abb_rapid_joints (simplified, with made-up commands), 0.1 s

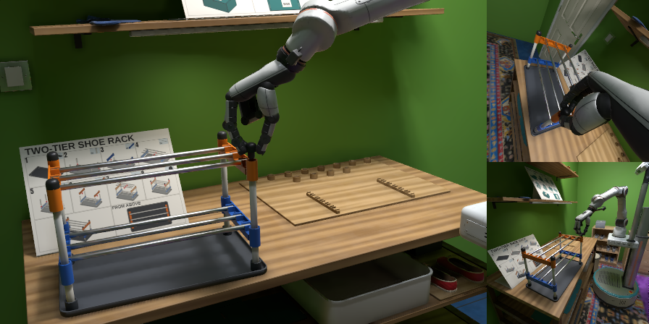R joints -64 17 91 -30 41 20, 383 608 314, 1 3 -100, 70 71 3, 17, tips 20 46 176, 34 84 178, 8 85 178, -15 61 80, -32 60 72. Torso joints 544. Base. Camera -603 1044 602, 88 -37 -29, -40 -92 -4
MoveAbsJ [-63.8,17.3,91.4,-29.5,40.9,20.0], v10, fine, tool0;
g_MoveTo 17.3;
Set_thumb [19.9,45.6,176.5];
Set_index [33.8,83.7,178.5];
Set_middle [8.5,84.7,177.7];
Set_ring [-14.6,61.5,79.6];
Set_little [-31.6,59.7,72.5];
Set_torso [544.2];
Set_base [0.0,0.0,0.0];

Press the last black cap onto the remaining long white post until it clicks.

MoveAbsJ [-63.7,17.8,92.7,-29.9,38.9,21.6], v100, fine, tool0;
g_MoveTo 2.3;
Set_thumb [21.0,53.4,174.6];
Set_index [32.7,78.2,176.7];
Set_middle [8.8,82.7,176.5];
Set_ring [-15.1,61.1,79.8];
Set_little [-31.0,59.7,72.6];
Set_base [0.0,0.2,0.0];
